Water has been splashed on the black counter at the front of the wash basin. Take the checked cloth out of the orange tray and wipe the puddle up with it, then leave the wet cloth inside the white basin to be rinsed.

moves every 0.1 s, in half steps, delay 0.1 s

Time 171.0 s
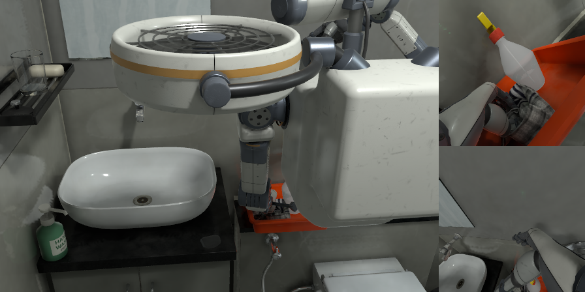C526 R563575562425566492495506600096t515488623i521606624m504606625r487607622l472604602e646591524 L542725567508594533479534408013t515470624i521444626m504441626r488441622l473438609e517646479

L498502500t500495500i500507499m500506500r500505500l500505500
Lt500495500i500507498m500506500r500505500l500506500
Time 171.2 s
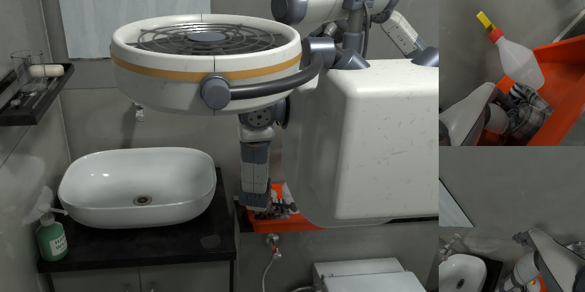C526 R563575562425566492495506600096t515488623i521606624m504606625r487607622l472604602e646591524 L542725567508594533479534408007t515468625i521447626m504443626r488444622l472441609e518646479

Lt500494500m500506500r500505500l500505500
Lt500494499m500506499r500505500l500506500
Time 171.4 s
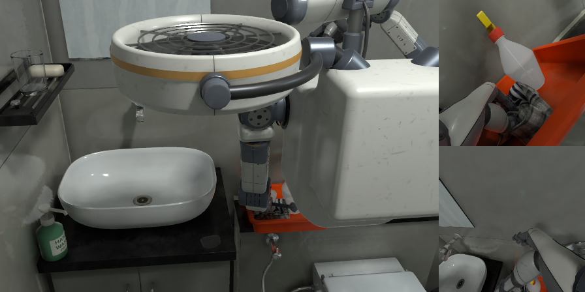C526 R563575562425566492495506600096t515488623i521606624m504606625r487607622l472604602e646591524 L542725568508594533479534408002t515466625i521451625m504447626r488447622l472445609e518646479

Lt500492499m500506499r500505500l500505500
Lt500496499i500501500m500501499r500504500
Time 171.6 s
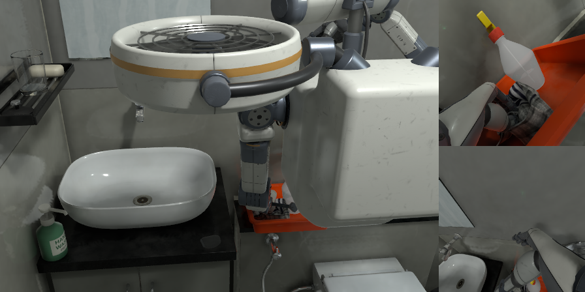C526 R563575562425566492495506600096t515488623i521606624m504606625r487607622l472604602e646591524 L542725568508594533479534408000t515465625i521450625m504450626r488450622l472448610e518646479

Lt501484495i499507498m500504498
Lt503472489i498514494m501507496
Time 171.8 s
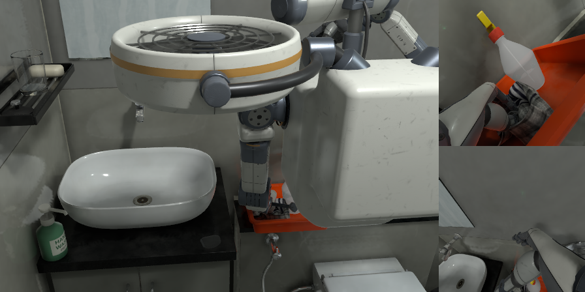C526 R563575562425566492495506600096t515488623i521606624m504606625r487607622l472604602e646591524 L542725568508594533479534408000t515464625i521450626m504450626r488452622l472450609e518646479

Lt504464483i498519491m501510495
Lt505465483
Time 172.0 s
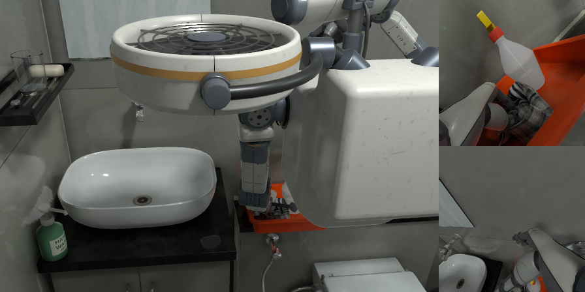C526 R563575562425566492495506600096t515488623i521606624m504606625r487607622l472604602e646591524 L542725568508594533479534408000t514463625i520449626m504450626r488453622l472451609e518646479

hold
Li499520491
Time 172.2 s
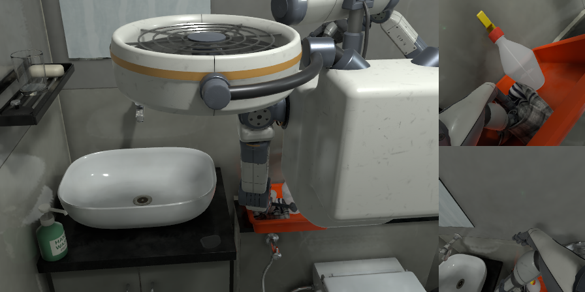C526 R563575562425566492495506600096t515488623i521606624m504606625r487607622l472604602e646591524 L542725568508594533479534408000t514462625i520449626m505450626r488453622l472451609e518646479

hold
hold
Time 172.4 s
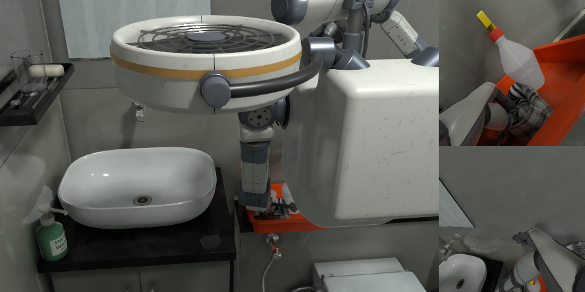C526 R563575562425566492495506600096t515488623i521606624m504606625r487607622l472604602e646591524 L542725568508594533479534408000t515462625i521449626m505450626r488453622l472451609e518646479

R500496500 L502498500
R500488500e500490500 L502490500e498490500
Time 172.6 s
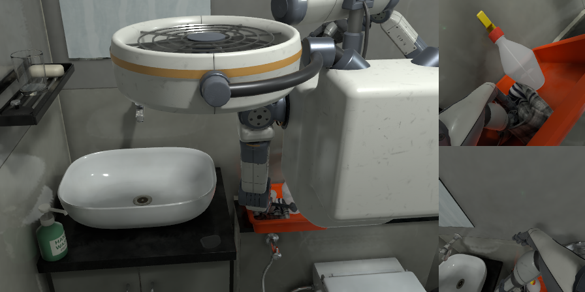C526 R563575562425566492495506600096t515488623i521606624m504606625r487607622l472604602e646591524 L542725568508594533479534408000t515462625i522450626m505450626r488453622l472451609e518646479

R500478500e500478500 L500478500e498476502
R500466500e500466500 L498466500e498464502
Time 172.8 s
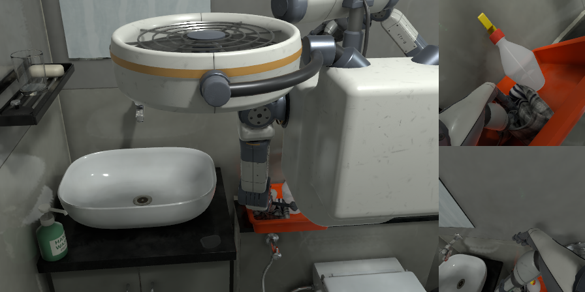C526 R563574562425566492495507600096t515488623i521606624m504606625r487607622l472604602e646590524 L542724567508594532479533408000t515462625i522450626m505450626r488453622l472451609e517646479

R500458500e500458500 L500456500e497460496
R500448500e498452502 L500448500e494460489
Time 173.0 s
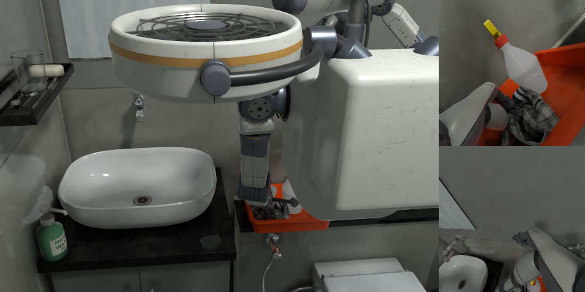C526 R563569562425566492495506600096t515488623i521606624m504606625r487607622l472604602e646586524 L542719567508594533478534408000t515462625i522450626m505450626r488453622l472451609e517642479

R500450500e496452503 L500448500e494462491
R500456500e498458500 L500456500e497460496
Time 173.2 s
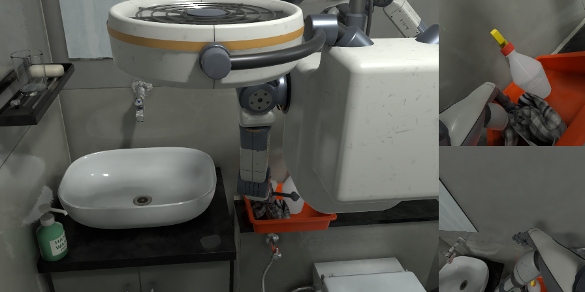C526 R563563562425566492495506600096t515488623i521606624m504606625r487607622l472604602e645581524 L542713567508594533478534408000t515462625i522450626m505450626r488453622l472451609e517638478

R500460500e500460500 L500460500e498460500
R500462500e500460500 L500460500e498458502
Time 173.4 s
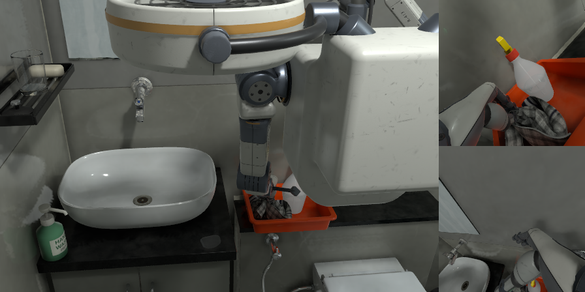C526 R563558562425566492495506600096t515488623i521606624m504606625r487607622l472604602e645576524 L542709567508594532478533408000t515462625i522450626m505450626r488453622l472451609e516633477

R500460500e500460500 L500460500e498458502
R500458500e500458500 L500458500e498458500
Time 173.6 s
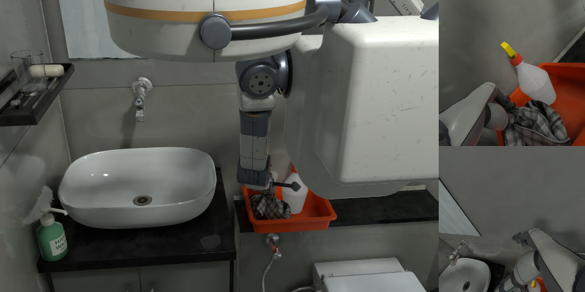C526 R563554562425566492495507600096t515488623i521606624m504606625r487607622l472604602e645572524 L542704567508594532478533408000t515462625i522450626m505450626r488453622l472451609e516629478

R500460500e502460500 L502460500e498458502
R500462500e502460500 L500460500e498458502
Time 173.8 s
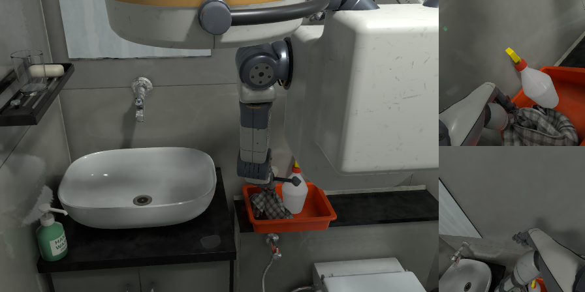C526 R563549562425566492495506600096t515488623i521606624m504606625r487607622l472604602e645567524 L542700567508594533478534408000t515462625i522450626m505450626r488453622l472451609e516624478

R500460500e500458500 L500458502e498458502
R500460500e500458500 L500460500e498458500
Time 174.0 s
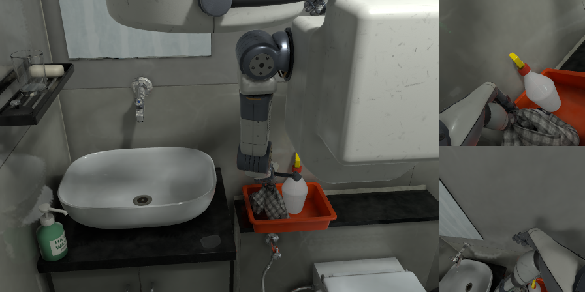C526 R563545562425566492495506600096t515488623i521606624m504606625r487607622l472604602e645563524 L542695567509594533478534408000t515462625i522450626m505450626r488453622l472451609e516620478

R500458500e500458500 L500460498e498460500
R500456500e500458500 L500458500e498458498
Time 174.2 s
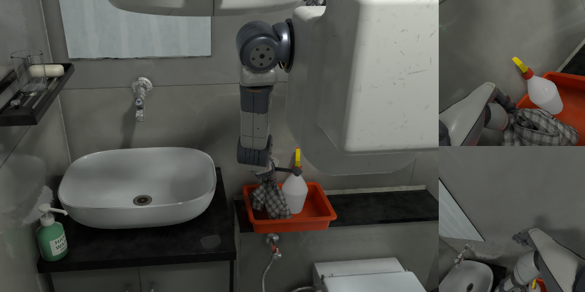C526 R563542562425566492495507600096t515488623i521606624m504606625r487607622l472604602e645558524 L542692567509594533478534408000t515462625i522450626m505450626r488453622l472451609e516615478

R500458500e500458500 L502458500e498460498
R500460500e500460500 L500458500e498458500
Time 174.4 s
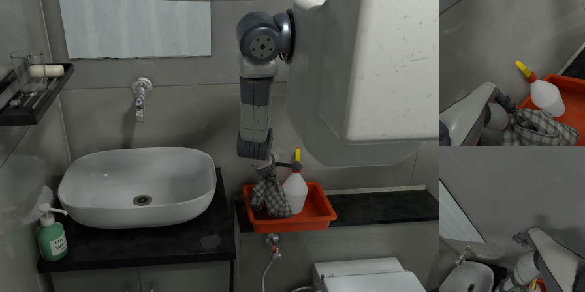C526 R563536562425566492495506600096t515488623i521606624m504606625r487607622l472604602e645553524 L542686567509594533478534409000t515462625i522450626m505450626r488453622l472451609e516611478

R500462500e500462500 L500462498e496458503
R500466500e502464498 L500468500e494456511
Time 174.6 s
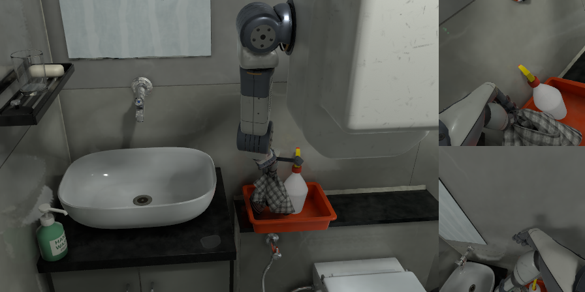C526 R563532562425566492495506600096t515488623i521606624m504606625r487607622l472604602e645549524 L543681567509594533478534409000t515462625i522450626m505450626r488453622l472451609e516606478

R500476500e504472497 L500478500e495462515
Re504486497 L498488500e515480503
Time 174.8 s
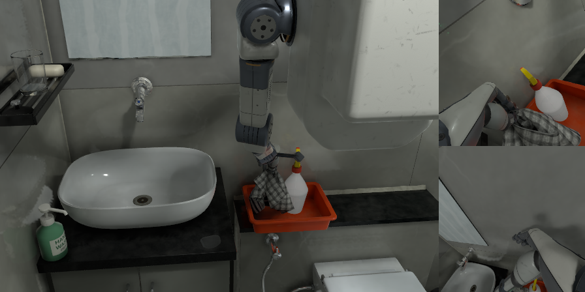C526 R563528562425566492495506600096t515488623i521606624m504606625r487607622l472604602e645545524 L543678567509594533478534409000t515462625i522450626m505450626r488453622l472451609e516601479

Le518496496
hold
